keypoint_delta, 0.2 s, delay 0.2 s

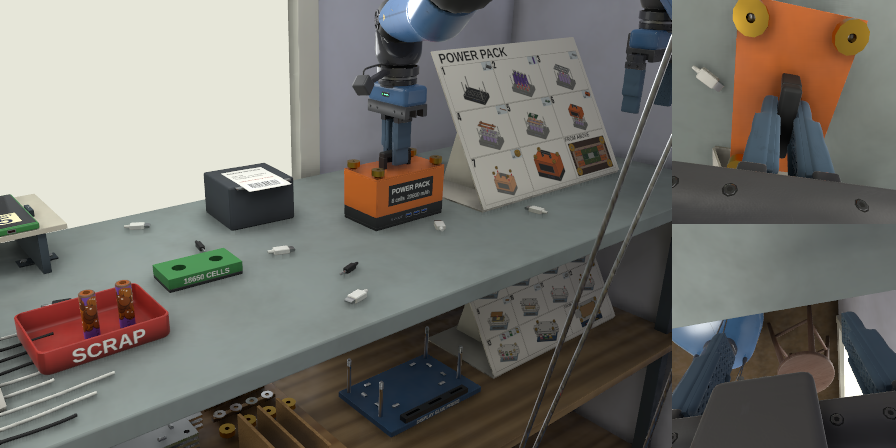R 541 229 1190, 0 100 0, 80 0 60, 94. L 101 310 1133, 0 100 0, -60 0 80, 13. Base. Camera 417, 0 36 93, 100 0 0

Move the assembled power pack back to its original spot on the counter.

R500500500 L500500499472500539528500464 B500500500
